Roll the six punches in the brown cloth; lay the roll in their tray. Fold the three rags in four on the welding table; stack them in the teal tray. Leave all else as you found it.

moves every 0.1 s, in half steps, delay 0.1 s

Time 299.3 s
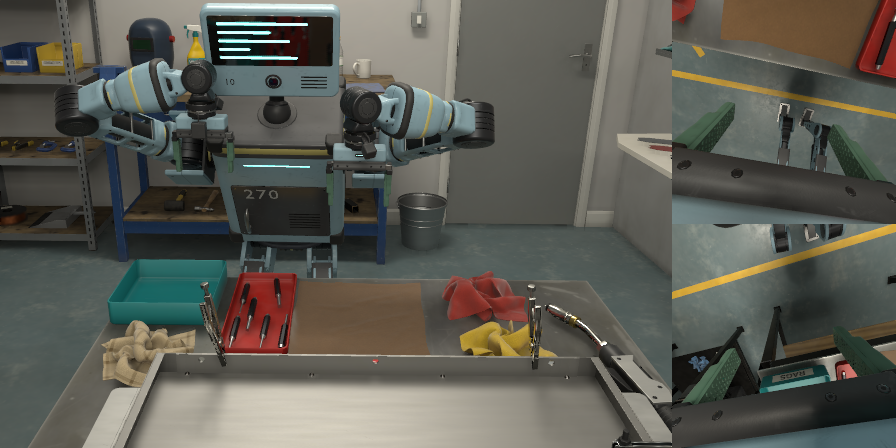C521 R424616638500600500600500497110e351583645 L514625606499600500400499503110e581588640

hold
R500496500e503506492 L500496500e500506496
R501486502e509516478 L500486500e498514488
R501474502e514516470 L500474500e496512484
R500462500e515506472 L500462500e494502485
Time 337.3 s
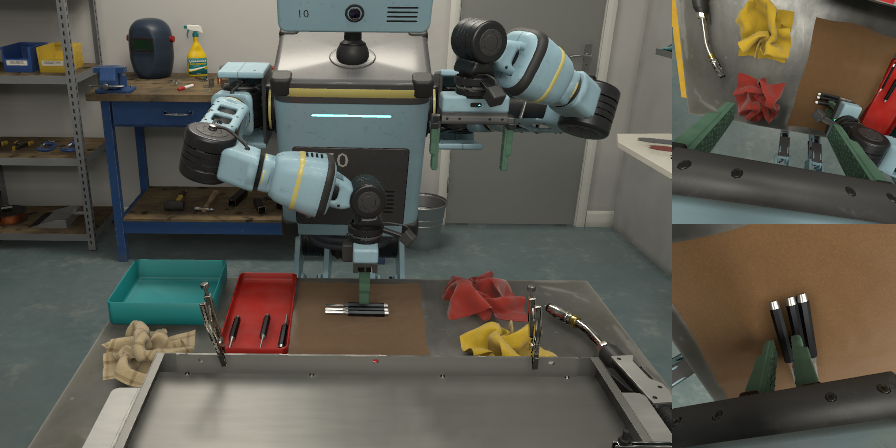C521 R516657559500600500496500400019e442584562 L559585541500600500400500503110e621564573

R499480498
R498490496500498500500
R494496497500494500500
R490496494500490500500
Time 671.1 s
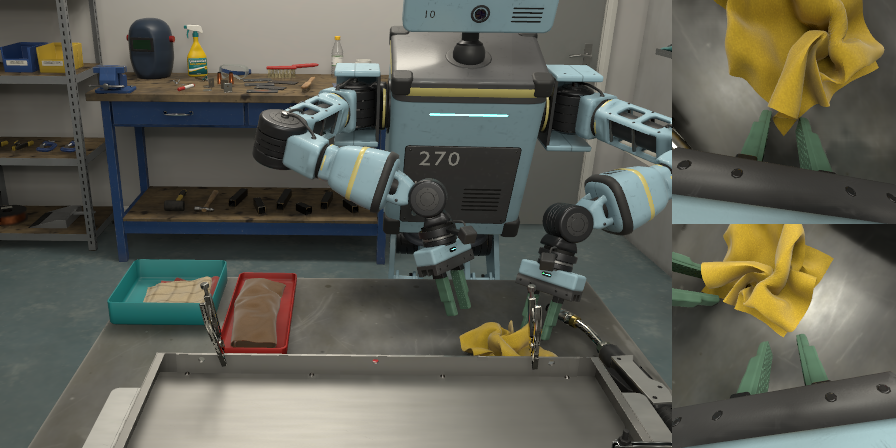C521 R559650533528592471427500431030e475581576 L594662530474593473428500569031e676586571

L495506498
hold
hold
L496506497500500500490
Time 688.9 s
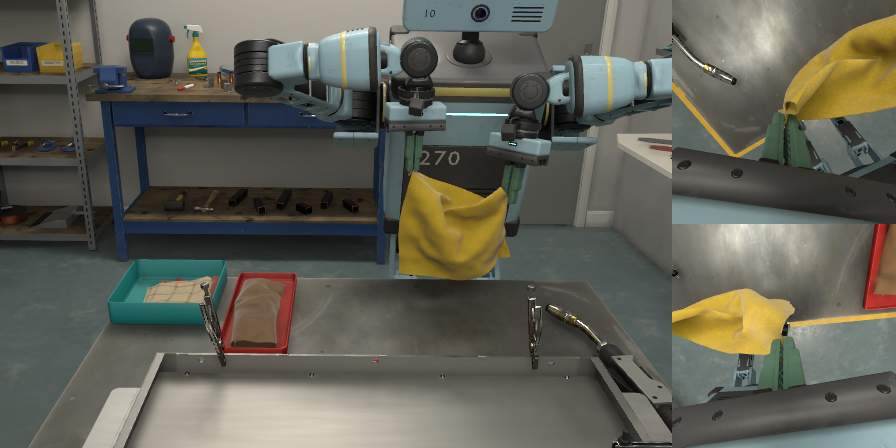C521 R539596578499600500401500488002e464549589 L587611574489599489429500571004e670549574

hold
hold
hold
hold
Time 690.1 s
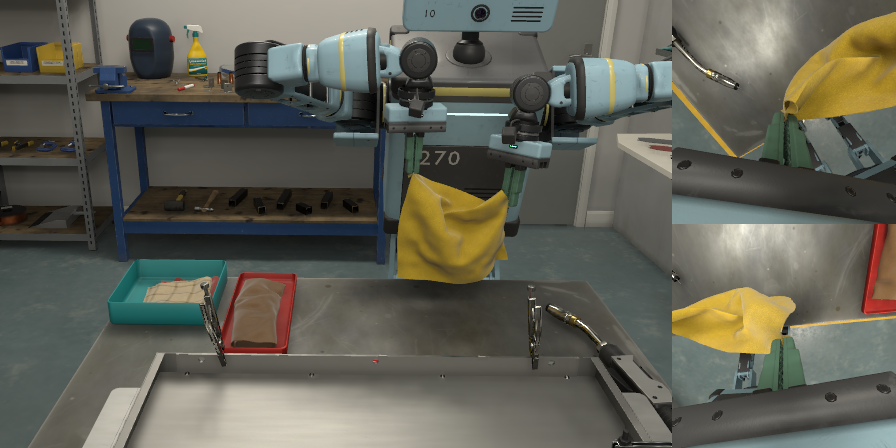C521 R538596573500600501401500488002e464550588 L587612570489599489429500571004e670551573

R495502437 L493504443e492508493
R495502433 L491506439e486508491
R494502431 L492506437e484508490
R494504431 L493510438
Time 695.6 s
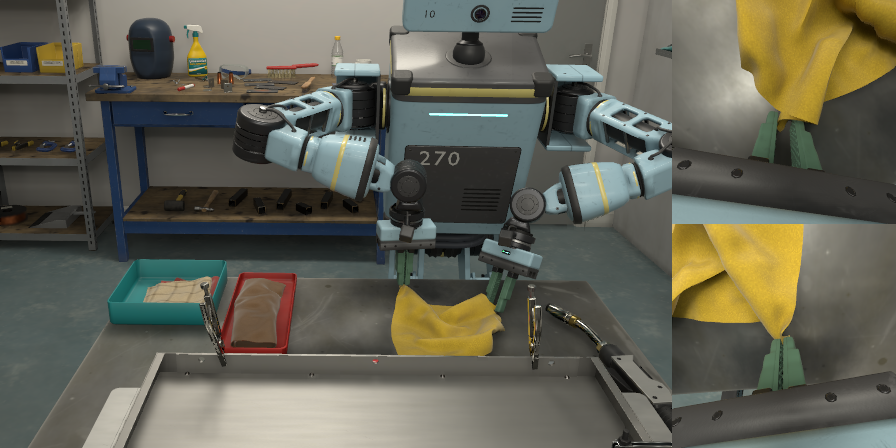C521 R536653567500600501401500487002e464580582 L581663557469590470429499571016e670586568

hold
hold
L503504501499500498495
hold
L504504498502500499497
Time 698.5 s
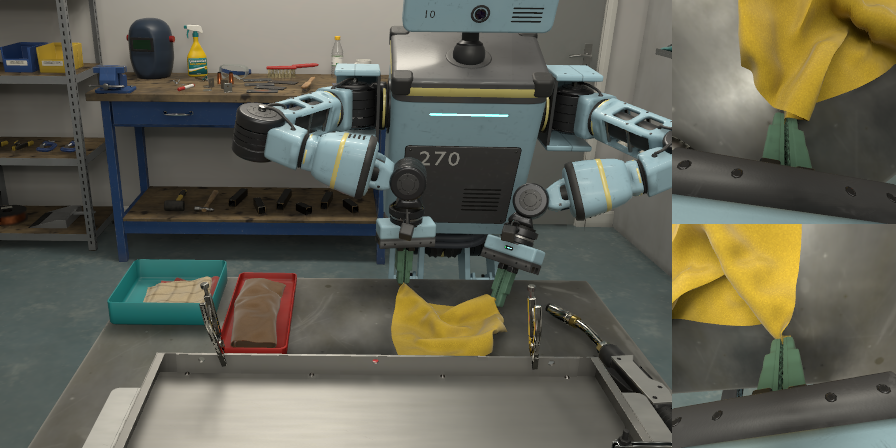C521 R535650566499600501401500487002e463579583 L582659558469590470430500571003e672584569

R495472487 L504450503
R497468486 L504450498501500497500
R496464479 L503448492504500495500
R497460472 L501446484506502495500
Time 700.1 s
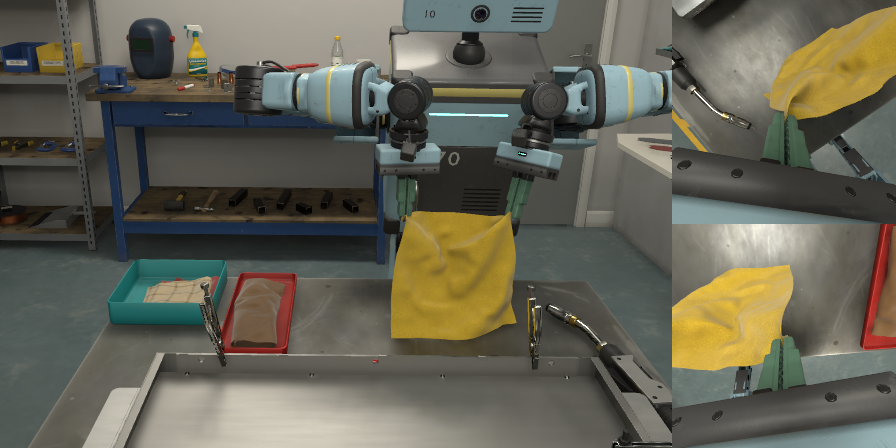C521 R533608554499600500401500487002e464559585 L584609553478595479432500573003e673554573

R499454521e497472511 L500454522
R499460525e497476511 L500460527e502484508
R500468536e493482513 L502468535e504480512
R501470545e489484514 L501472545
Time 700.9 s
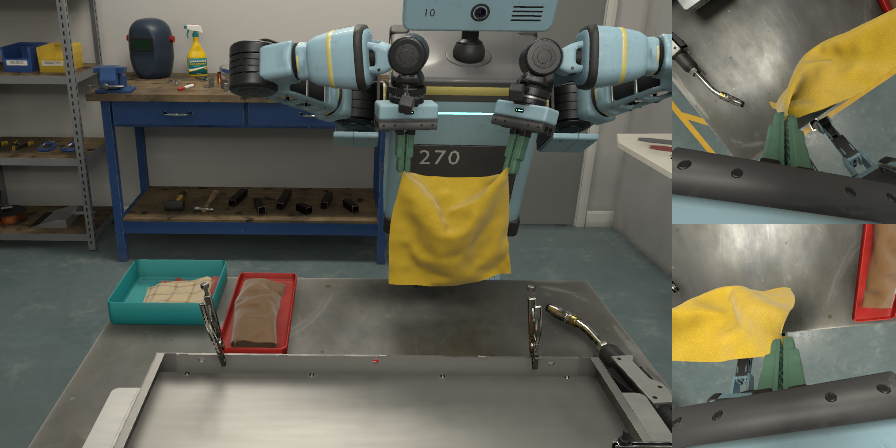C521 R533593570499600500401499488002e461550591 L585594569478595479432500573003e674542579

R500494518 L499494516
hold
hold
hold
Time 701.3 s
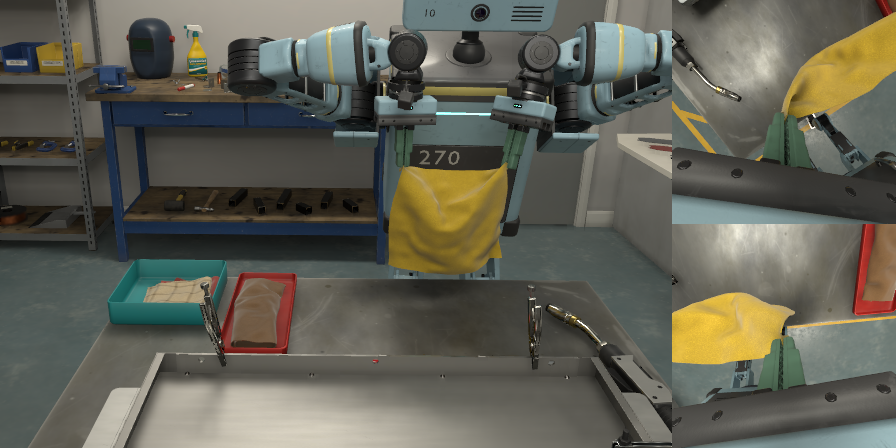C521 R533592573500600500401500488002e460549592 L585593572478595479432500573003e674541580

hold
hold
hold
hold
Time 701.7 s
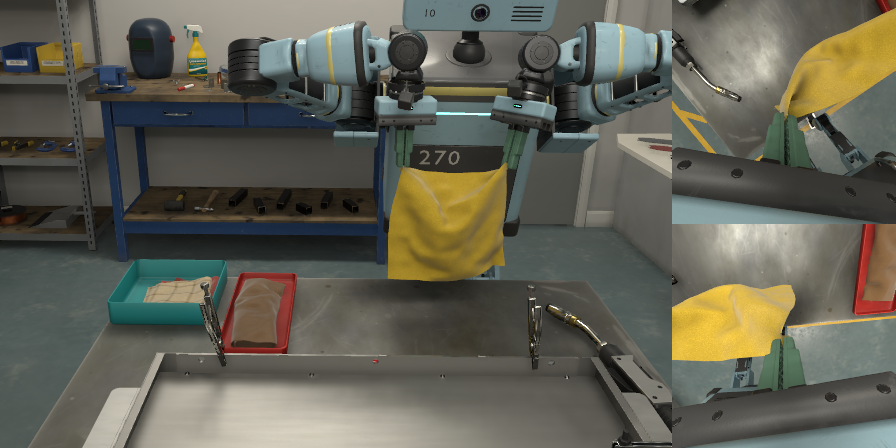C521 R533592573500600501401500488002e460549592 L585593572478595479432500573003e674541580

hold
hold
hold
R499512507 L502512508
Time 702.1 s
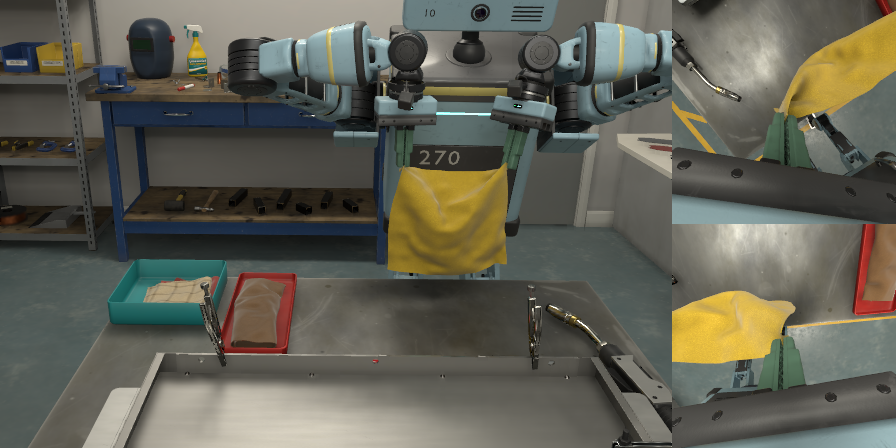C521 R533592573500600501401500488002e460549592 L585593572478595479432500573003e674541580

R498524517 L504526516
R497536520 L503536519
R496542513 L503542514
R496548497 L503548496
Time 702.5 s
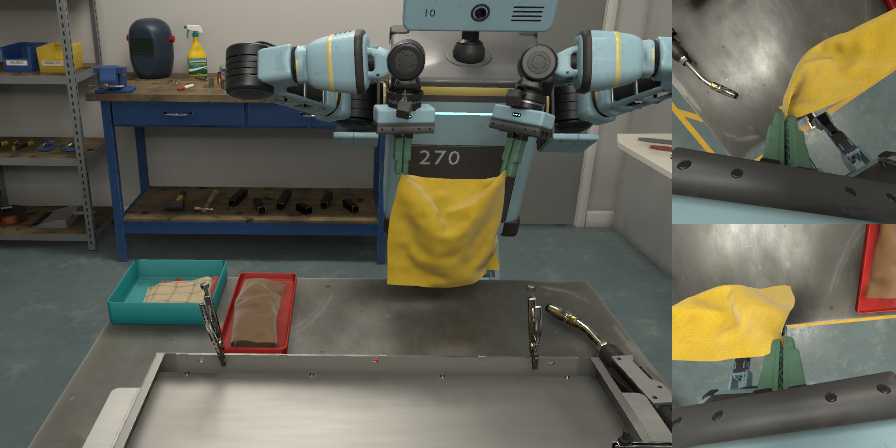C521 R533598576499600501401500488002e459551592 L585599575478595479432500573003e675542579

R498550479 L501550477
R499548460 L499548460e498526488
R499548451 L499546451
R497544447e509520486 L497542447
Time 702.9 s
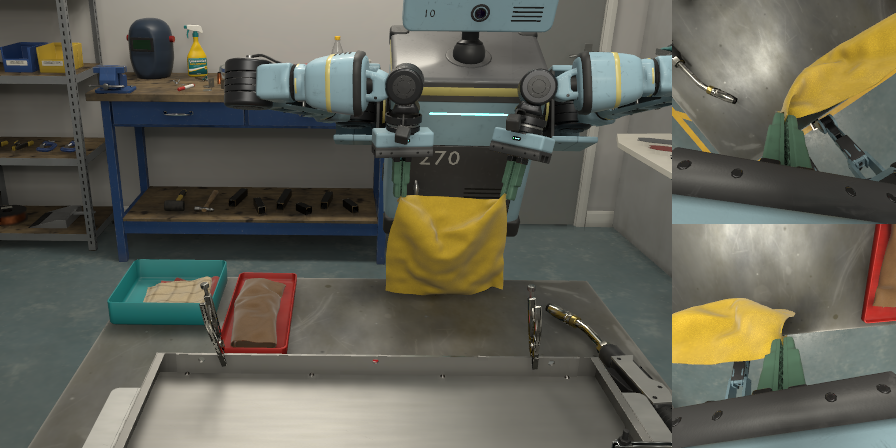C521 R533608570500600501401500488002e459557590 L585610569478595480432500573003e674548576

R498538445 L498538445
R500534444 L498534445
R500534444 L500532444
R498536445 L499534442e493520490
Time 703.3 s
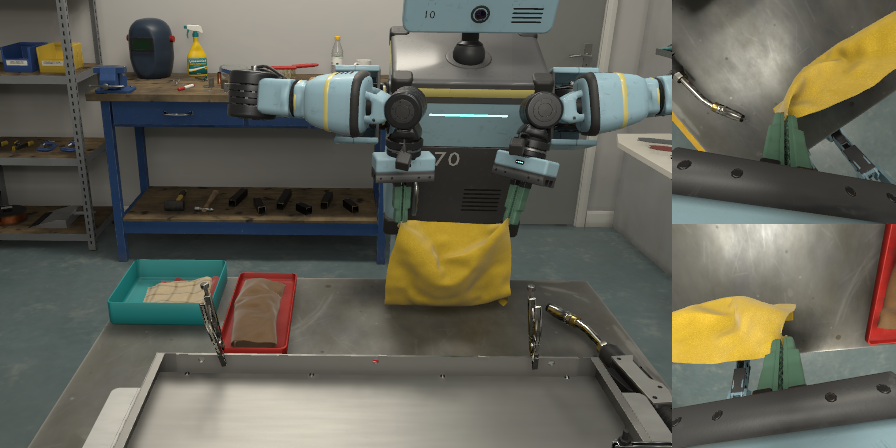C521 R532617559500600501401500488002e461562586 L585618557478595480432500573003e674555573

R498536445 L498536445
R498538445 L498538445
R499542446 L499540446
R500542448498498501500 L499540446
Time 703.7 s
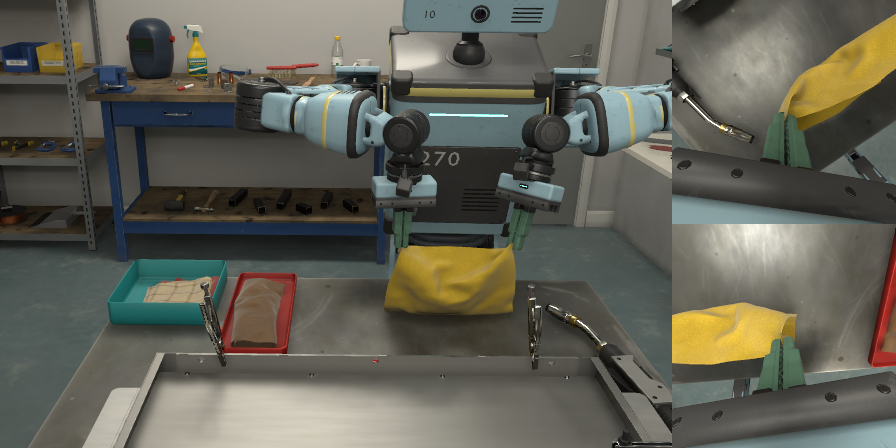C521 R532625546500600501401500488002e464566583 L584626545478595480432500573003e672560571

R498540449 L498538449
R498538452 L498538452
R498538452 L500538453
R499540451 L499538451
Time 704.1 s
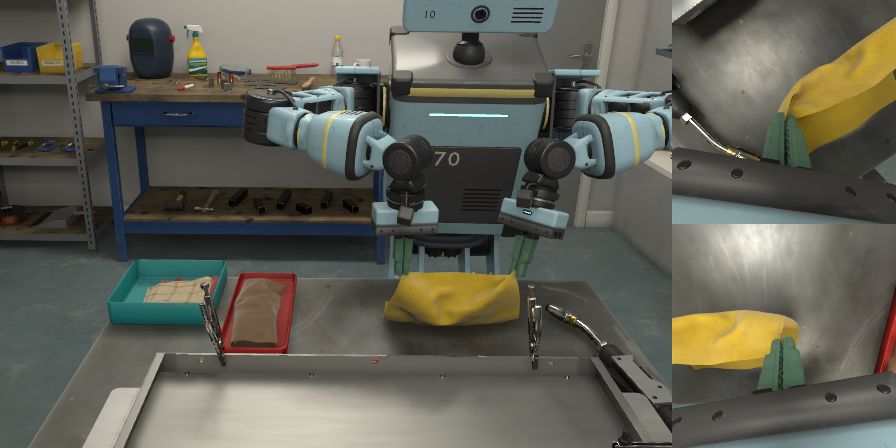C521 R531635534500600501401500487002e470573578 L584635533478595480432500573003e668568568

R498538449e528514484 L498538449e477520490
R500538453 L499538451
R499534458 L498532456500500500500
R499528467 L499528467
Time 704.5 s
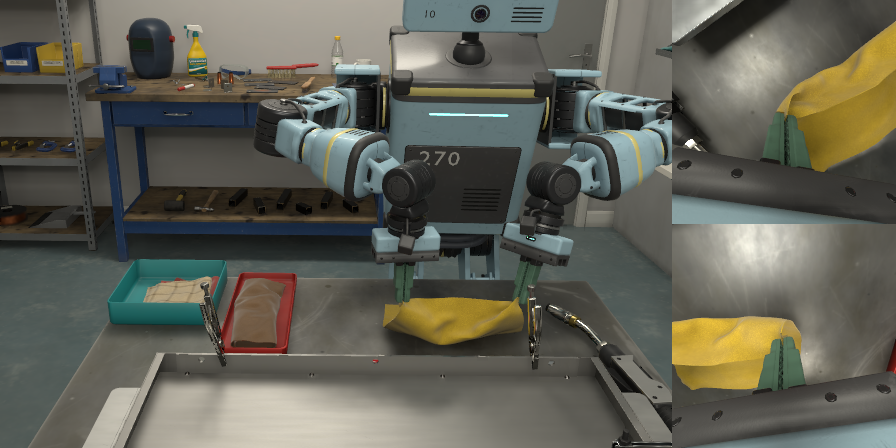C521 R531642525500600501401500487002e475575576 L583642523478595480432500573003e665571566

R500518478 L499518476
R501508488 L501508488
L501502497
R500500500
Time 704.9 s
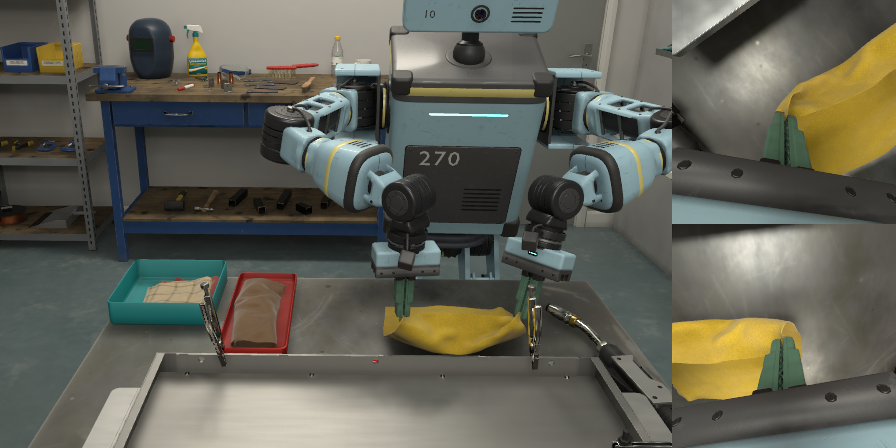C521 R531645521500600501401500487002e478578574 L583646519478595480432500573003e662575565

hold
hold
R500494504500502500500 L501494506498498501500
R500486509 L502486512496498502500
R498482514500502500500 L503482519496498505500
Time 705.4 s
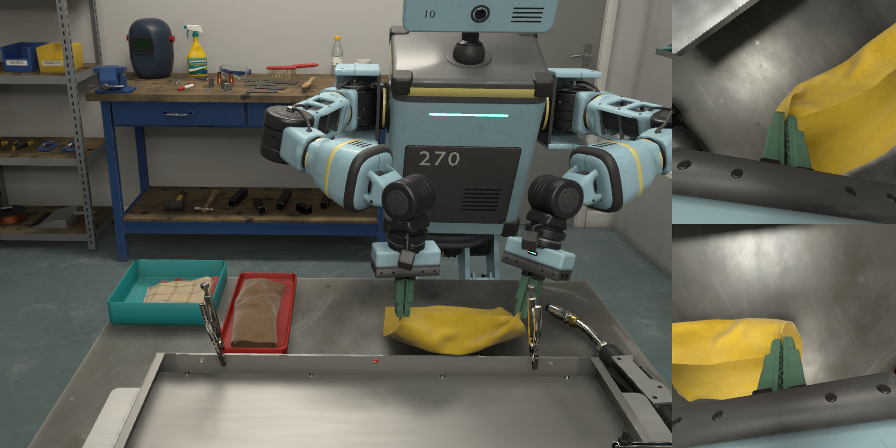C521 R531645521500600501401500488002e478578574 L583645520478595479432500573003e663574565

R499482521500504500500 L501484524496498505500
R499486523 L501488529497498504500
R499492525 L502492530
R500498530 L501496533
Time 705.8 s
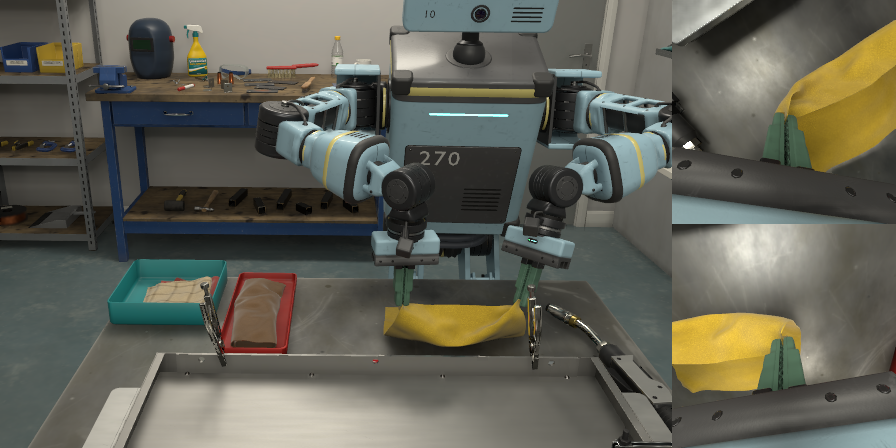C521 R531641525500600501401500490002e475576575 L584642524475594476430500572003e667572567

R500500536 L500500536
R501500540 L500502538
R499502541 L501502540
R501504540 L501504540e509492504
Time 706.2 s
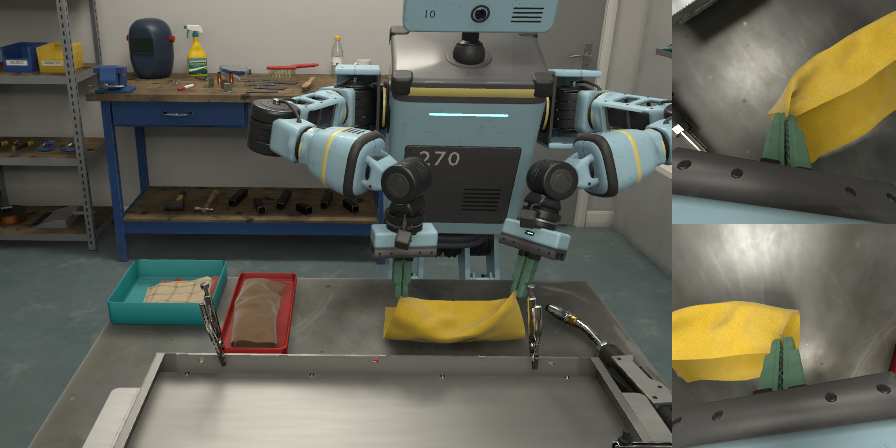C521 R531641533500600500401500490002e471575578 L584642532475594476430500572003e670572568

R500506538 L500508538
R499512537 L499514537
R498520535 L500520534
R500526534 L500524531
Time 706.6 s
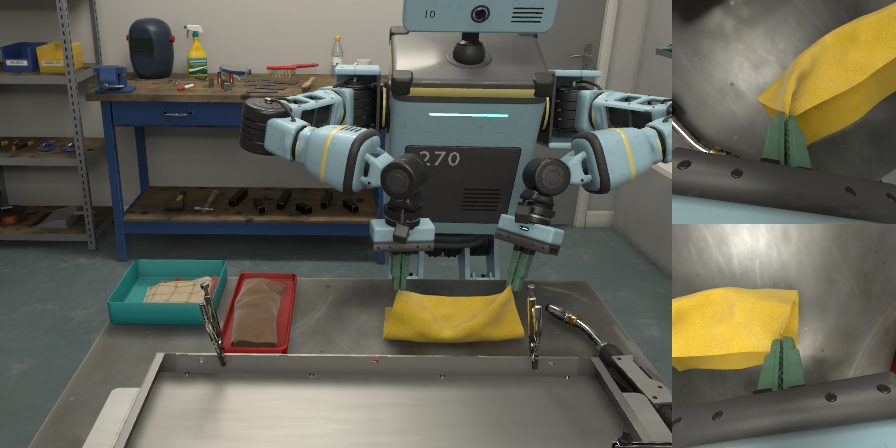C521 R531642541500600500401500490002e467576580 L584643541475594476430500572003e671571569

R500526531 L500526530
R500524527e493504504 L499526528
R499524525 L499526525
R499524525 L501526524
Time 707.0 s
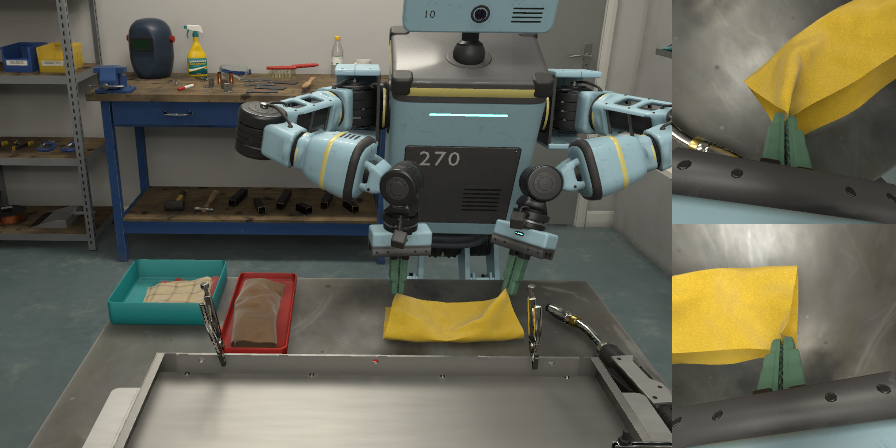C521 R531648548499600500401500490002e465578581 L584649547475594476430500572003e671574568

R500524522 L501524520
R500520518 L499520516
R499516512 L499514512
L499508507
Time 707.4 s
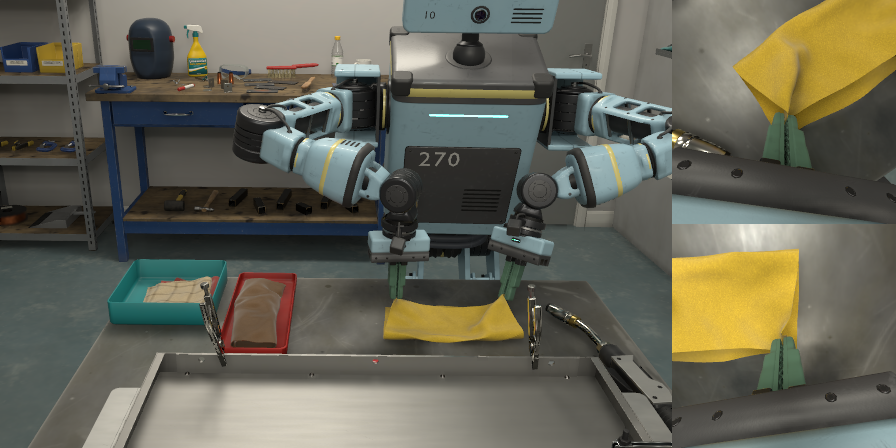C521 R531653552499600501401499490002e463580582 L584654552475594476430500572003e671578568

hold
L500500500498500501500
R500500500
hold
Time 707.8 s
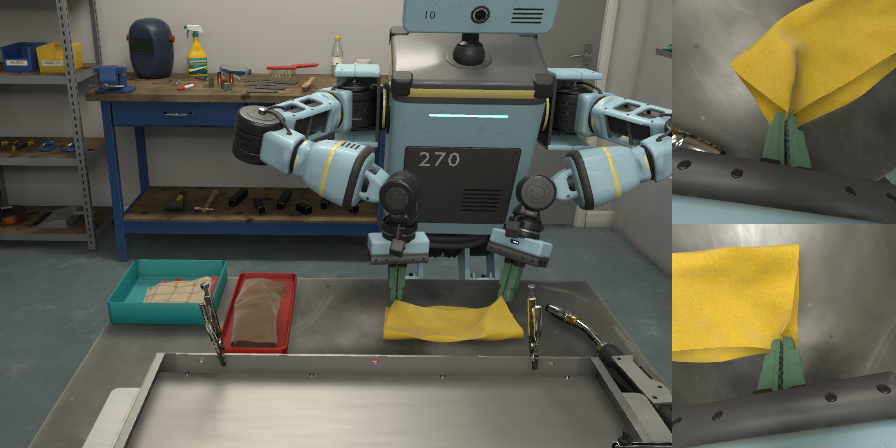C521 R531654553499600501401499490002e463580582 L584655552475594476430500572003e671578568

R501502502 L501500502
R502506508 L501506506
R501512515 L502514512e496504500
R500518518 L501520515e497506499
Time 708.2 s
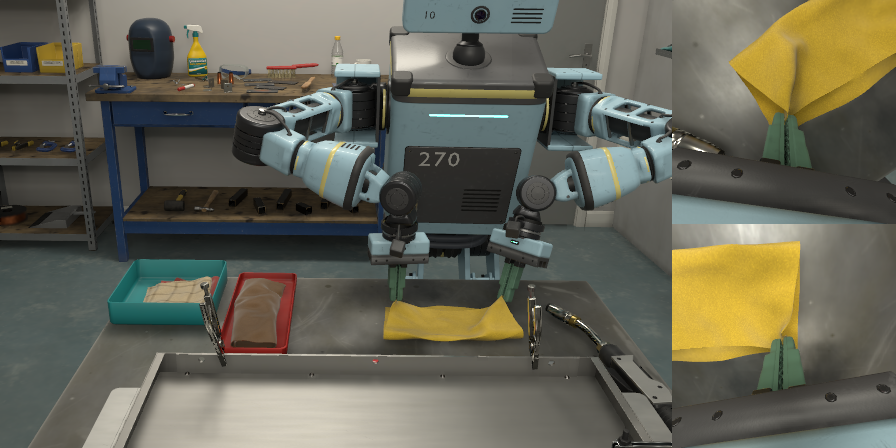C521 R531655555499600501400499490002e463581582 L585656554475594476430500572003e671579568

R501520520 L501520515
R500522518 L503520514
R498516510 L503514510
R499514507 L501512506
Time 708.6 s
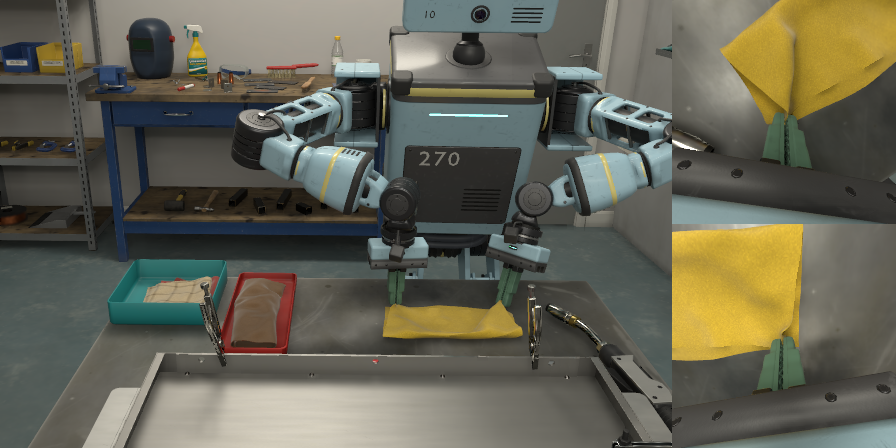C521 R531659558499600501401499490002e463583583 L585660556475594476430500572003e671581568

R500512504 L499512503
R501508502 L499510503
R501506502500500500504 L501506502500500500510
L501502502500500500504
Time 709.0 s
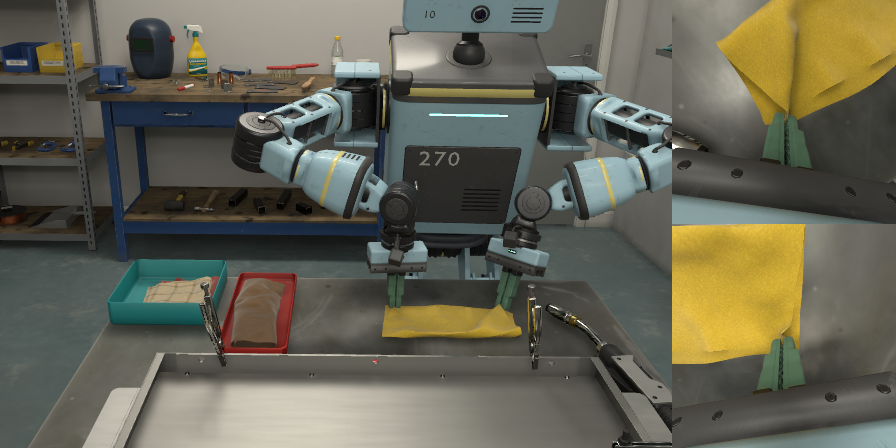C521 R531661559499600501400499490003e463584583 L585662557475594476430500572003e671583568

R498502501500500500507 L501500502500500500507
R496500500 L504500503
R494500501500500500508 L505500502500500500514
R494500501 L505500502
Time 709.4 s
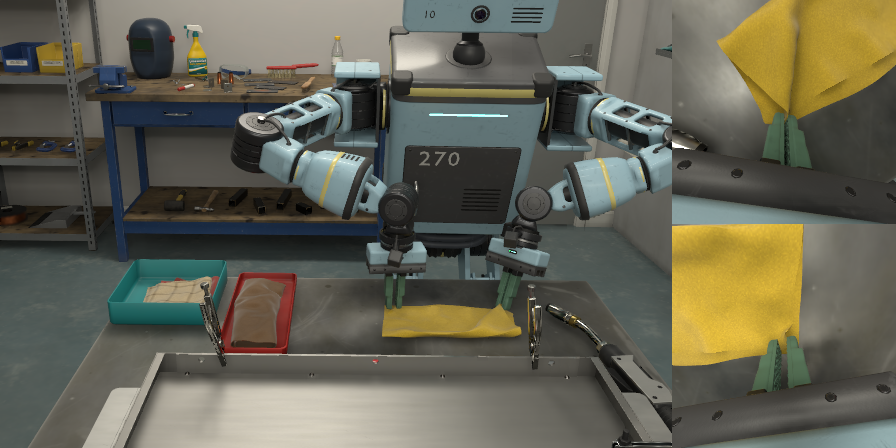C521 R531662559499600501400499490016e462585583 L585662558475594476430500572004e671583568

R492500502500500500507 L504500503500500500513
R491500500 L504500503
R493500499500500500504 L504500500500500500503
R495500498 L504500500
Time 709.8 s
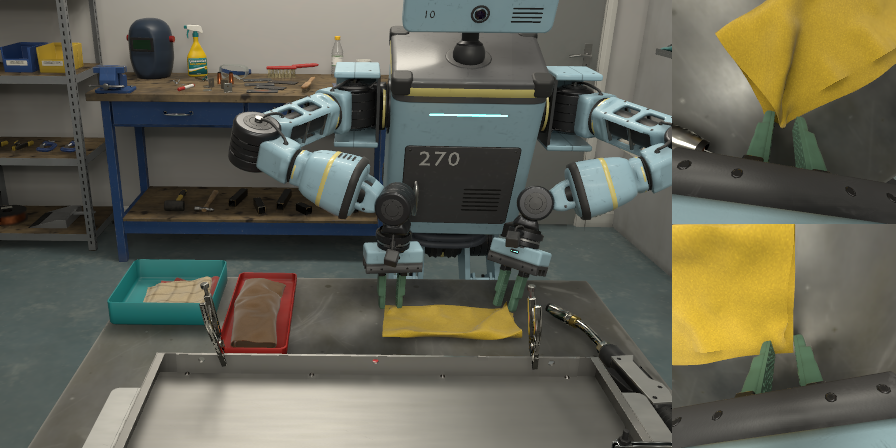C521 R529662559499600501400499490028e461584584 L586662558475594476430500572026e672583569

R496500500
hold
hold
hold
R500488500500500500503 L504488503500500500503
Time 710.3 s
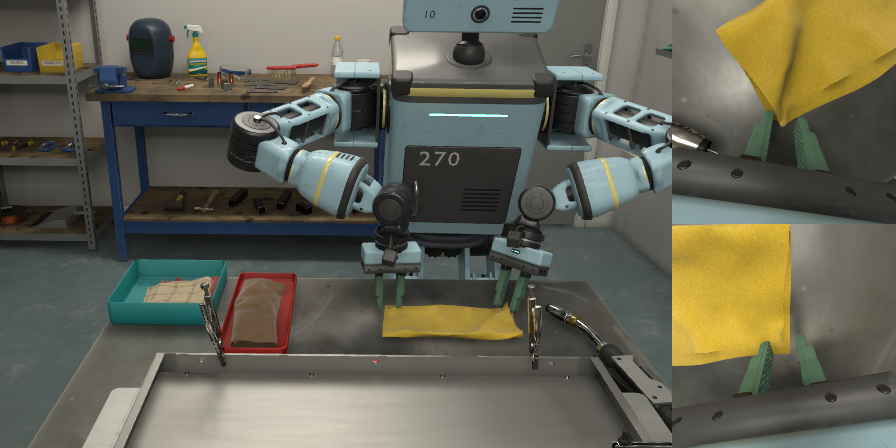C521 R528662559499600501400499490028e460584585 L587662558475594476430500572026e673583569

R500474500500500500506 L505476504500500500508
R501462497 L505464506
R500460500 L506462508
R500464500 L505464509
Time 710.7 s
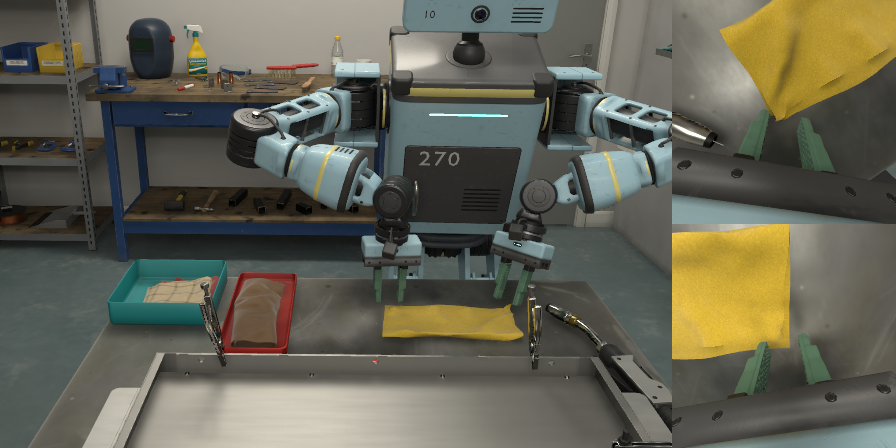C521 R528656559499600500400499490034e459581585 L588657559475594476430500572034e675579570

R500474500 L503474505
R499486498e500486500 L503486501
R499496498500500500503 L501496502500500500503
hold
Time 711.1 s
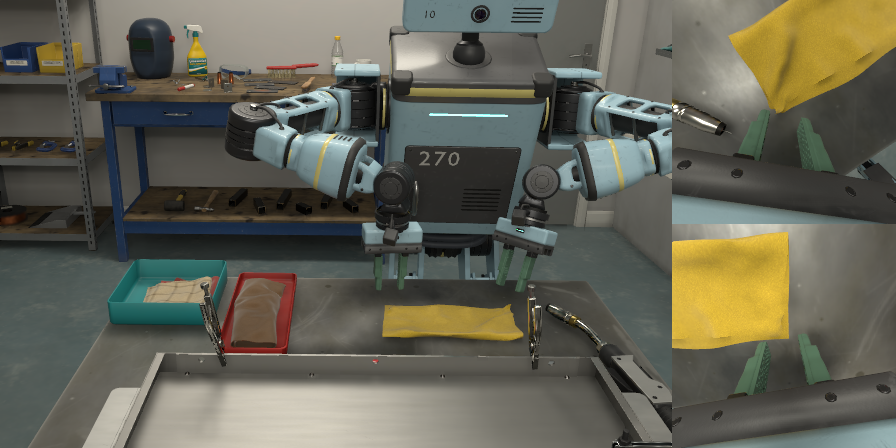C521 R528651559499600500401499490034e459578586 L589652560475594476430500572034e676576571

hold
hold
hold
R503498489504502498500 L497498499502490499500
R505496479506504499503 L495498498504482498500
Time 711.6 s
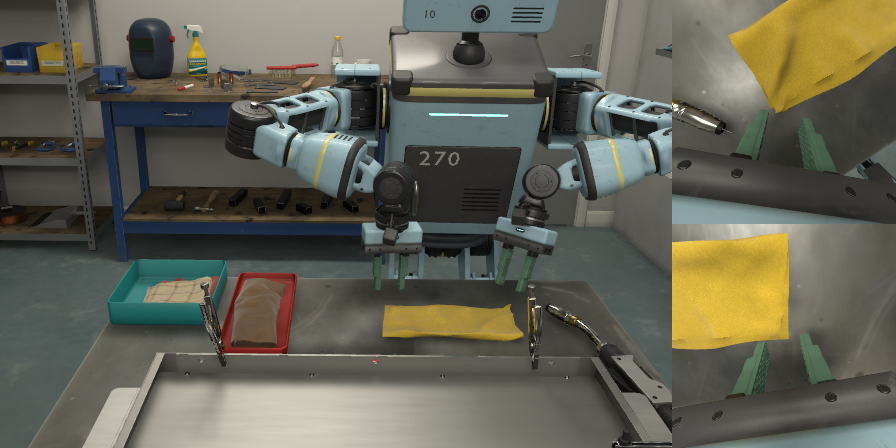C521 R528651559499600500401499490037e459579586 L588652560475594475430500572037e676576571

R508498471507506501500 L492498497505476497500
R510498468510506502504 L488496499505472497500
R512498462510506502500 L487496500508468498500e466496486
R516496460510506502500 L485496501508466498500
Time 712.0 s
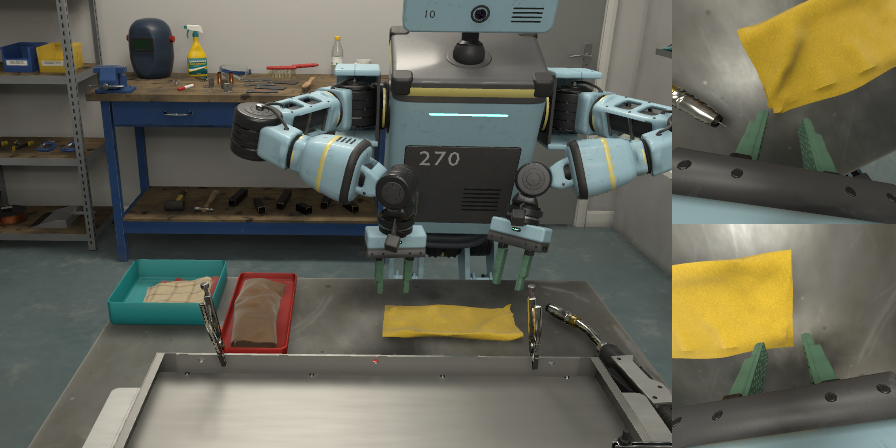C521 R530650553500600506400500494041e463579583 L587651560481595475419499559037e671577568

R517496460511506499500 L482496500507464496500
R519498459511506499505 L479498502507464496503
R519498459512506501500 L476496501507466496500
R522496459510506502500 L475496499508466498500
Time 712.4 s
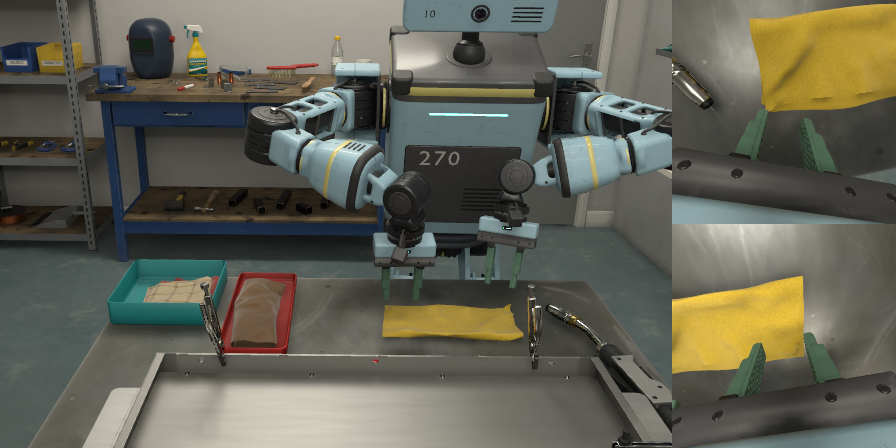C521 R533650544500599515400500498046e471580578 L583651560490597477407498536040e663577565

R522496464507506501500 L473496500506470499500
R523498470507506501500 L474498502505474497500
R524500476507504501500 L471498501504480498500
R525500483504502500503 L470500500504484498500
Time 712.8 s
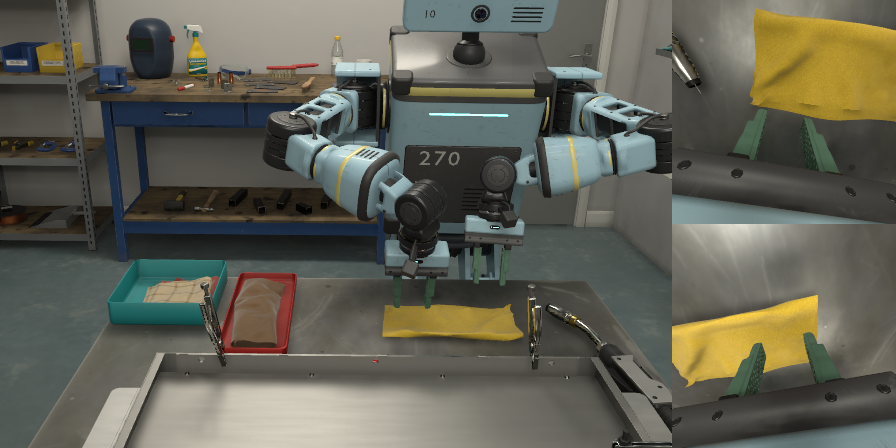C521 R538649536500598522400500503046e480581573 L577650561496598480401499513040e654578563

R526502489503502501500 L469502500502490499500
R529504494 L467504501
R536512500 L462514500
R542520503 L455522496
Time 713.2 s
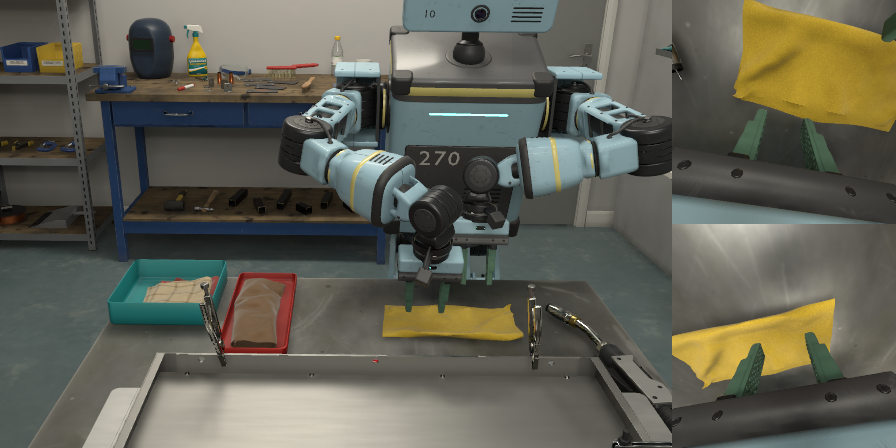C521 R544649534500597525400499504049e488582570 L570650561499598482400500505040e646579562

R545528504 L453528497
R541528501 L456530498
R533522503 L463526499
R524518503 L472518499
